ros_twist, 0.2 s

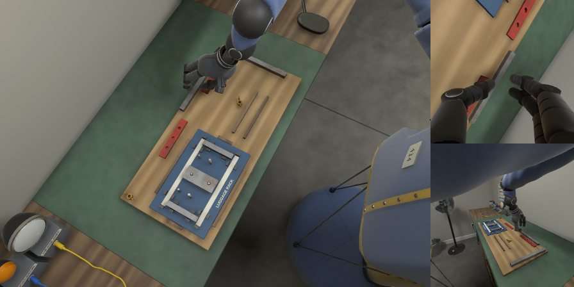R 744 -182 87, 50 4 -86, 82 30 49, 28, tips 0 -26 177, 15 24 179, -15 25 178. Base. Camera 470 321 992, 16 -33 -93, -95 -32 -5

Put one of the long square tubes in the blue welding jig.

twist: {linear: {x: 0.006, y: -0.006, z: 0.001}, angular: {x: 0.02, y: -0.02, z: -0.05}}
gripper: {position: 0.028}
thumb: {thumb_x: 0.000, thumb_y: 0.000, thumb_z: 0.000}
index: {index_x: 0.000, index_y: 0.000, index_z: 0.000}
middle: {middle_x: 0.000, middle_y: 0.000, middle_z: 0.000}
cmd_vel: {linear: {x: 0.000, y: 0.000}, angular: {z: 0.00}}
